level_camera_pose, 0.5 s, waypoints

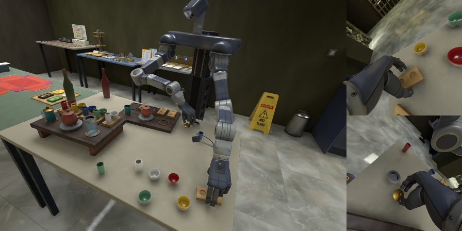R 138 521 851, 0 100 1, 91 0 -40, 22, tips 15 29 124, 23 66 125, 6 65 125, -10 40 66, -22 39 59. L 185 531 371, -1 100 -1, 20 1 98, 62, tips 15 -7 125, 24 -85 126, 6 -84 126, -10 -40 66, -21 -39 60. Base. Camera 560, 4 49 87, 100 -9 0
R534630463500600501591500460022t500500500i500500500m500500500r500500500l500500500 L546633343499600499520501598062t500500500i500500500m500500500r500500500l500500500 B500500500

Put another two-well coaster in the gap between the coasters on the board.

R534633463500600500591500459007t500508500i500493500m500492500r500500499 L546635343500600500520500598033t500490499i500510499m500510499
